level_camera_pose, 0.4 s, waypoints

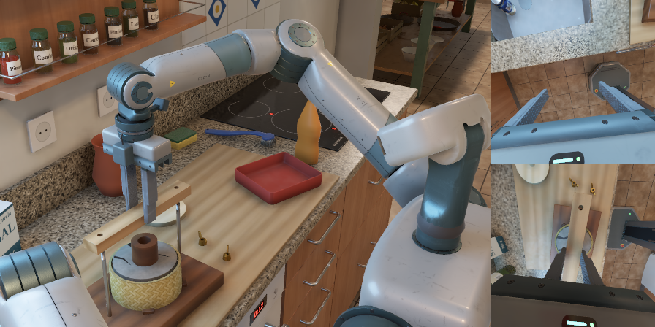R -186 638 972, 0 100 0, 82 0 -57, 35. L -185 627 432, 0 100 0, 50 0 87, 128. Base. Camera 1779, 1 48 88, 100 -2 0
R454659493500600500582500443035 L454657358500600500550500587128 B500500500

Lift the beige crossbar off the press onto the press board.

R432681514500600500582500443025 L453657358500600500550500587128
